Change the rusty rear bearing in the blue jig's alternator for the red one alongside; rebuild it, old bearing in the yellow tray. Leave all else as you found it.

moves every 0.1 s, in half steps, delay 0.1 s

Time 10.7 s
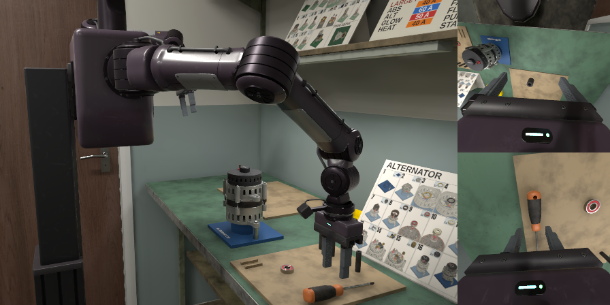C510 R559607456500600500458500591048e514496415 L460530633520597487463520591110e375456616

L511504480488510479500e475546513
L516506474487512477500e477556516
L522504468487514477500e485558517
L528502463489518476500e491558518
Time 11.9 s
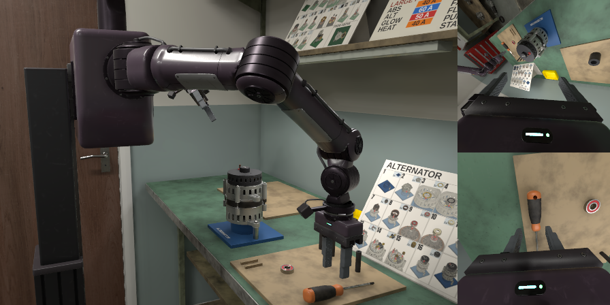C510 R560607456500600500458500591048e514496415 L482528605548571448527544585110e373488626

L536470426502534479500
L530470428505534479500e554518518
L527470430508532480500e549500515
L521470432511532480500e551490514
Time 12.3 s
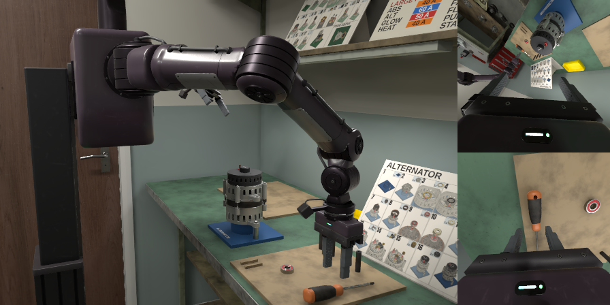C510 R560607456500600500458500591048e514496415 L490522589544565438554536576110e383494631

L515472434512532482500e551486511
L511476439511530485500e550482509
L509480445513528486500e549480507
L506484452513526486500e542478505
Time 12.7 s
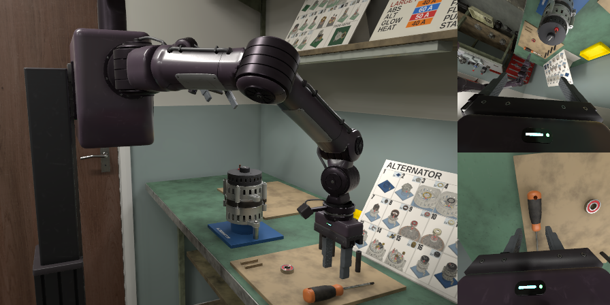C510 R560607456500600500458500591048e514496415 L494516576537566434574522563110e393491633

L503486459512522489500e536472502
L499488464513520491500e533472502
L498488470513518491500e529472500
L497492475512516492500e525474497
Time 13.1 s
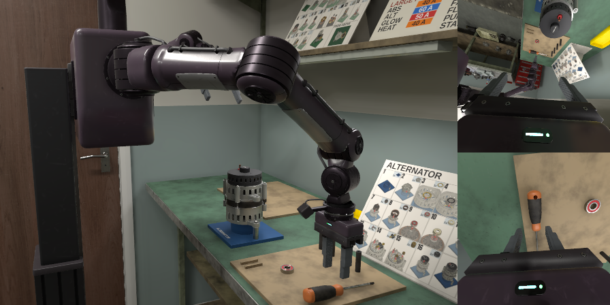C510 R560607456500600500458500591048e513496415 L495514567531570435585509551110e401485633

L495494479510514493500e519476496
L496496483508510494500e517480496
L496496488508508497500e516484499
L496496491506506498500e515484497
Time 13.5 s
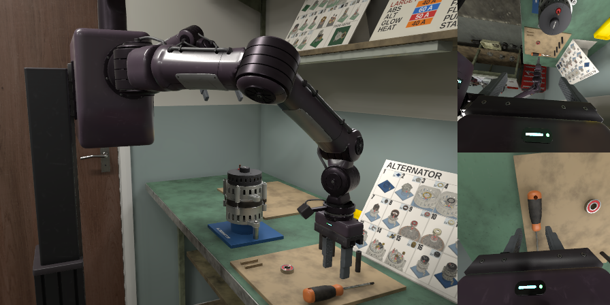C510 R560607456500600500458500591048e513496415 L495513563528573438590503544110e404480633

L497498495503504498500
L496498498
hold
hold
hold
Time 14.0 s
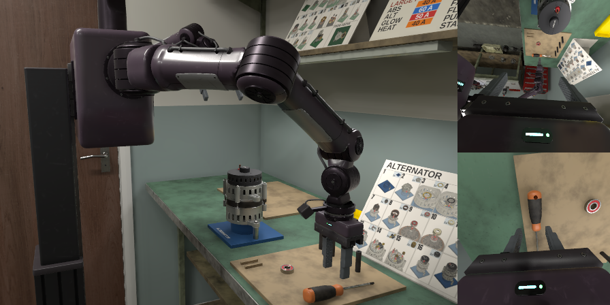C510 R560607456500600500458500591048e514496415 L495512562527574439591500541110e405478632

hold
hold
L494498499
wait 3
R496498505
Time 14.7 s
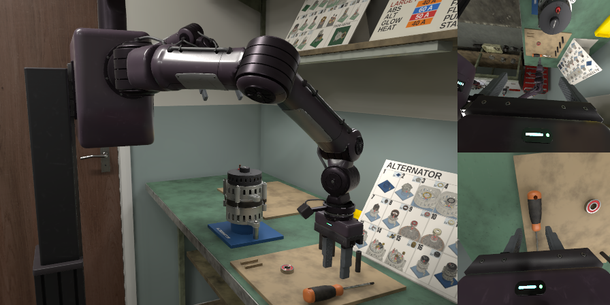C510 R560607456500600500458500591048e514496415 L494512561527574439591500541110e405478632

R496496508
hold
hold
hold
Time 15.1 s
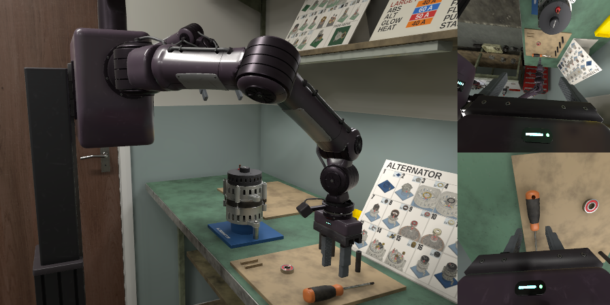C510 R559607457500600500458500591048e514496415 L494512561527574439591500541110e405478632

hold
hold
R494498499
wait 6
R497506499
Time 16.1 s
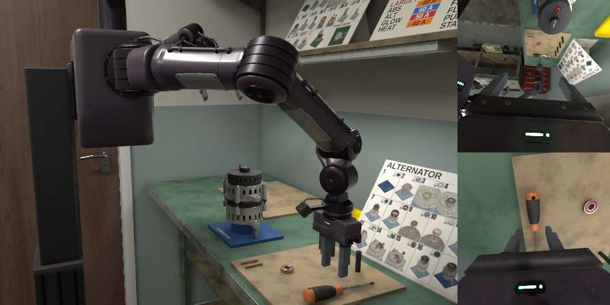C510 R559607457500600500458500591048e514496415 L494512561527574439591500541110e405478632

R497516499
R496528501
R497536502500502500500
R497540502
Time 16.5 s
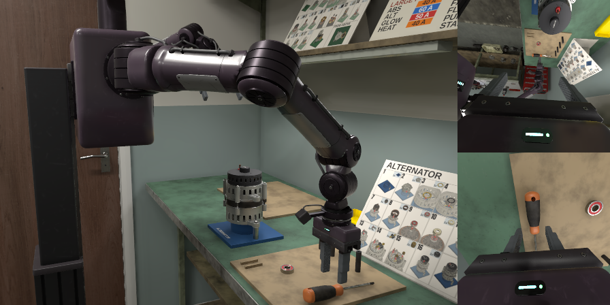C510 R559612457500600500459500591048e514497416 L494512561527574439591500541110e405478632

R496542501502502499500
R496536501
R496528501
R497518499
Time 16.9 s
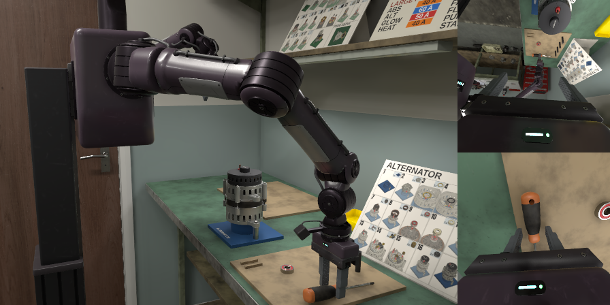C510 R559620458500600501460499592048e516502419 L494512561527574439591500541110e405478632

R497510499
R498502501
hold
R497498499500502500460
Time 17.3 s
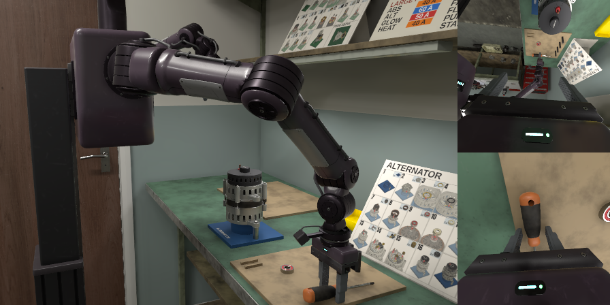C510 R558623458500600501460499592048e516503420 L494512561527574439591500541110e405478632

R497498499500502500460
R497498499500500500460
R497498499500500500460
R497498499500500500470
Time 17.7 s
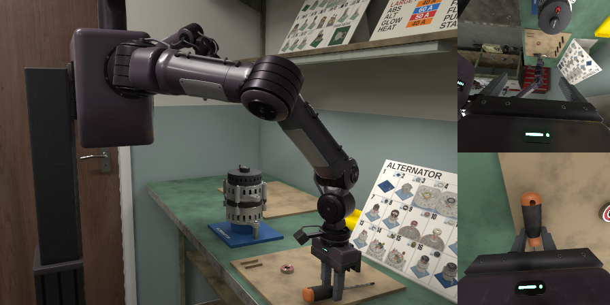C510 R558623458500600501460499592029e516503420 L494512561527574439591500541110e405478632

hold
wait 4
R497486499 L497498499500502500460
R497472499 L496498501502502499460
R500456500 L496498501502500499460
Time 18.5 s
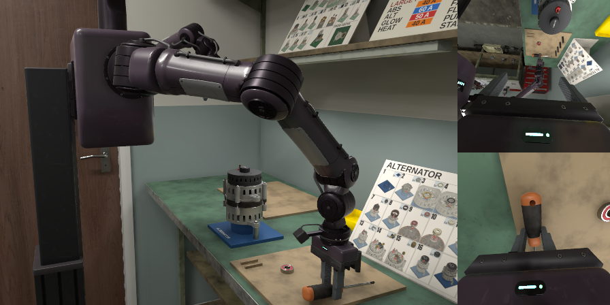C510 R558621458500600501460499592029e516503420 L495512562527574439592500540110e405478632

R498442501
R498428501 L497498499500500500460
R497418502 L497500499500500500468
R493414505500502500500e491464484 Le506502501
